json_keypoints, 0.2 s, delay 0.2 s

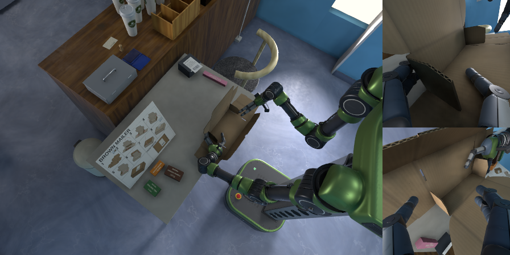R 454 -195 869, 38 59 -71, 11 74 67, 111, tips 0 -65 145, 12 64 147, -12 64 147. L 531 14 806, 52 -84 -12, -83 -47 -32, 82, tips 0 47 146, 12 -54 146, -12 -49 147. Base. Camera 389 567 2170, 19 -34 -92, -82 -57 4
{"right": {"points": [408.3, -266.2, 954.2, 446.4, -243.8, 824.8, 461.0, -147.0, 912.6], "thumb": [0.0, -64.6, 145.5], "index": [11.5, 64.2, 146.8], "middle": [-11.5, 63.8, 146.8]}, "left": {"points": [468.1, 115.7, 820.4, 488.8, -9.4, 790.3, 572.7, 38.0, 822.5], "thumb": [0.0, 47.0, 145.6], "index": [11.5, -54.1, 145.9], "middle": [-11.5, -49.2, 146.6]}, "base": [0.0, 0.0, 0.000]}

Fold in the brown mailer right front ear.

{"right": {"points": [341.7, -311.5, 948.9, 368.5, -291.2, 816.2, 389.5, -192.5, 901.1], "thumb": [0.0, -64.4, 145.5], "index": [11.5, 64.3, 146.8], "middle": [-11.5, 63.9, 146.9]}, "left": {"points": [466.2, 115.1, 810.3, 487.7, -9.6, 776.7, 573.0, 39.4, 813.8], "thumb": [0.0, 51.7, 145.5], "index": [11.5, -51.0, 146.2], "middle": [-11.5, -49.6, 146.6]}, "base": [0.1, 0.1, 0.000]}
